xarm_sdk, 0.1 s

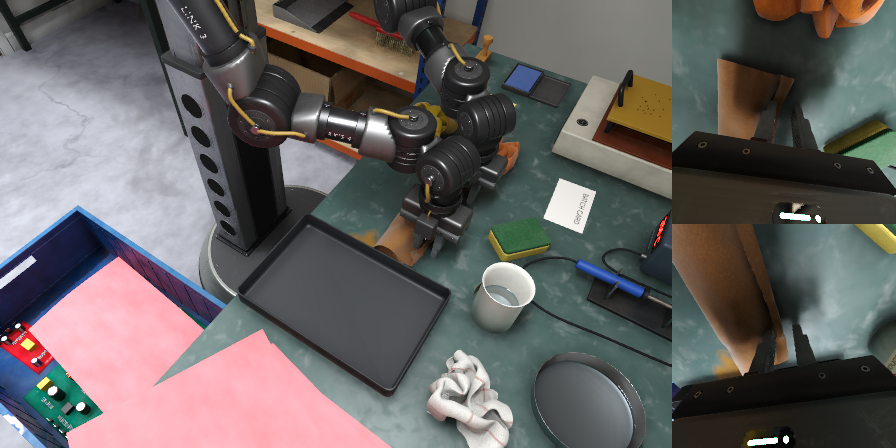R 492 -120 21, 0 0 -100, 100 -1 0, 25. L 493 37 21, 0 10 -99, 100 -1 -1, 22. Base. Camera 637 -634 741, -35 51 -79, 83 56 0
right.set_servo_cartesian([491.6, -120.4, 21.2, 179.8, -0.1, 89.6])
right.set_gripper_position(193)
left.set_servo_cartesian([492.9, 36.8, 20.9, -179.7, -5.9, 89.5])
left.set_gripper_position(171)
base.move(0.0, 0.0, 0.0)

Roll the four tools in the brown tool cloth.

right.set_servo_cartesian([493.9, -120.1, 33.0, 179.8, -0.1, 89.7])
left.set_servo_cartesian([497.4, 37.5, 29.8, -180.0, -5.5, 89.5])
base.move(0.2, 0.0, 0.0)
